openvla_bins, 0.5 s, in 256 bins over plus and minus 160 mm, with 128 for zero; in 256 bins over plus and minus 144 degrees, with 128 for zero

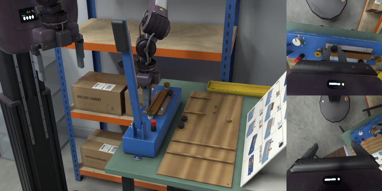R -221 -70 914, 3 89 46, 72 -34 60, 110. L 15 19 1220, 3 89 46, 27 -45 85, 22. Base. Camera 676, -3 -89 -46

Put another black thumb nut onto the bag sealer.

128 128 128 128 128 128 255 128 133 131 128 128 128 29 128 128 128
